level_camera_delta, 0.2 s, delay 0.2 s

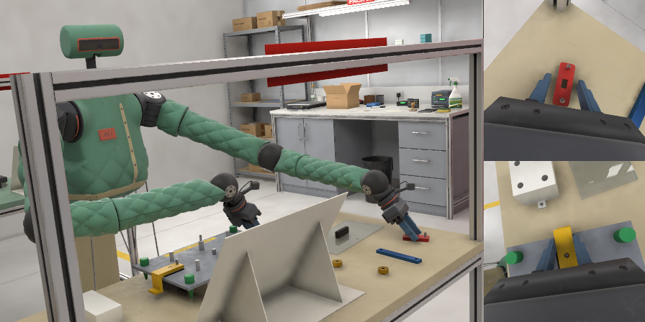R 2 538 1643, 41 82 39, 69 0 -73, 33. L 513 598 1669, 54 80 -26, -43 0 -90, 50. Base. Camera 616, -1 18 98, 100 8 0

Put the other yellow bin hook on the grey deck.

R500502500500500500518 L501500500500500500450 B500500500
